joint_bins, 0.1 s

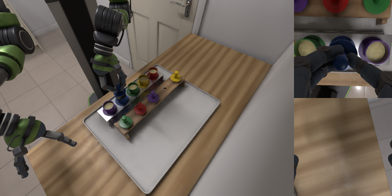R joints 9 21 81 41 -97 67, 650 -230 955, 35 2 -94, 21 -98 6, 126, tips 0 -75 146, 12 74 147, -12 74 147. L joints -20 1 114 21 -80 126, 504 52 994, 23 11 -97, 32 -95 -4, 4, tips 0 12 145, 12 -8 146, -12 -11 147. Torso joints 735. Camera 896 26 1424, -56 21 -80, 40 91 -4

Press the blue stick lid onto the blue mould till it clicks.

128 128 128 128 128 128 255 128 128 128 128 128 128 128 128 128 128 127 126 128 130 127 0 128 128 128 128 128 128 128 128 128 128
